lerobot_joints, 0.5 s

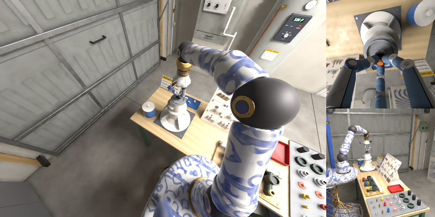R joints -31 26 18 83 -8 73 1, 414 345 1006, 0 0 -100, 65 76 0, 9, tips 0 -12 146, 10 6 146, -11 7 146. Torso joints 470. Base. Camera 0 190 1483, 48 31 -82, 54 -84 0
{"j1.pos": -31.4, "j2.pos": 25.8, "j3.pos": 18.3, "j4.pos": 82.7, "j5.pos": -8.5, "j6.pos": 72.8, "j7.pos": 0.7, "grip.pos": 6, "thumb_x.pos": 0.0, "thumb_y.pos": -12.0, "thumb_z.pos": 145.7, "index_x.pos": 10.4, "index_y.pos": 5.8, "index_z.pos": 145.9, "middle_x.pos": -11.0, "middle_y.pos": 6.6, "middle_z.pos": 146.1, "t1.pos": 470.4, "forward.pos": 0.0, "left.pos": 0.0, "turn_left.pos": 0.0}

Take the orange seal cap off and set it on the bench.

{"j1.pos": -31.4, "j2.pos": 25.5, "j3.pos": 18.4, "j4.pos": 80.9, "j5.pos": -8.3, "j6.pos": 74.8, "j7.pos": 0.5, "grip.pos": 38, "thumb_x.pos": 0.0, "thumb_y.pos": 27.5, "thumb_z.pos": 112.3, "index_x.pos": -33.6, "index_y.pos": -19.2, "index_z.pos": 91.9, "middle_x.pos": 33.0, "middle_y.pos": -19.2, "middle_z.pos": 91.0, "t1.pos": 470.6, "forward.pos": 0.0, "left.pos": 0.0, "turn_left.pos": 0.0}
